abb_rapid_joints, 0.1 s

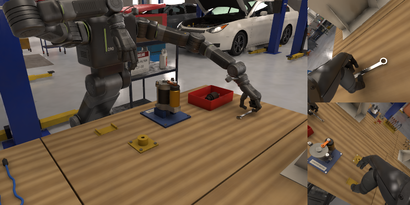R joints 112 50 -86 134 -84 91 -88, 307 -133 1102, -33 11 -94, 94 -9 -34, 59, tips 15 10 124, 24 84 125, 6 84 125, -10 40 66, -21 39 60. L joints 72 41 -92 52 80 -33 12, 648 368 815, 0 0 -100, -100 7 0, 14, tips 18 -27 106, 17 -67 108, 7 -44 74, -10 -41 66, -21 -40 58. Torso joints 322. Base. Camera 1030 -723 1312, -64 66 -39, 72 69 -2
T_ROB_R: MoveAbsJ [112.2,49.6,-85.7,133.7,-83.5,91.3,-87.8], vmax, fine, tool0;
T_ROB_R: g_MoveTo 59.5;
T_ROB_R: Set_thumb [14.7,9.5,124.2];
T_ROB_R: Set_index [23.8,83.9,125.5];
T_ROB_R: Set_middle [6.2,84.0,125.3];
T_ROB_R: Set_ring [-10.2,40.3,66.1];
T_ROB_R: Set_little [-21.2,39.0,59.9];
T_ROB_L: MoveAbsJ [72.1,41.3,-91.8,51.7,79.7,-33.2,12.2], vmax, fine, tool0;
T_ROB_L: g_MoveTo 13.7;
T_ROB_L: Set_thumb [17.5,-26.6,106.3];
T_ROB_L: Set_index [17.4,-66.9,107.8];
T_ROB_L: Set_middle [6.6,-43.7,73.7];
T_ROB_L: Set_ring [-10.2,-40.6,65.5];
T_ROB_L: Set_little [-21.5,-40.4,58.2];
Set_torso [322.3];
Set_base [0.0,0.0,0.0];

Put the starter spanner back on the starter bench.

T_ROB_R: MoveAbsJ [112.3,49.6,-85.7,133.7,-83.5,91.3,-87.8], vmax, fine, tool0;
T_ROB_R: g_MoveTo 59.8;
T_ROB_R: Set_thumb [14.7,9.3,124.2];
T_ROB_R: Set_middle [6.2,84.2,125.4];
T_ROB_R: Set_ring [-10.3,39.9,65.4];
T_ROB_R: Set_little [-20.8,39.1,60.0];
T_ROB_L: MoveAbsJ [76.6,43.8,-93.8,56.3,79.7,-36.3,14.6], vmax, fine, tool0;
T_ROB_L: g_MoveTo 15.5;
T_ROB_L: Set_thumb [17.0,-23.6,106.3];
T_ROB_L: Set_index [16.9,-69.9,107.8];
T_ROB_L: Set_middle [6.6,-43.9,73.1];
T_ROB_L: Set_ring [-10.2,-40.7,65.5];
T_ROB_L: Set_little [-21.4,-39.9,58.6];
Set_base [0.1,0.0,0.0];
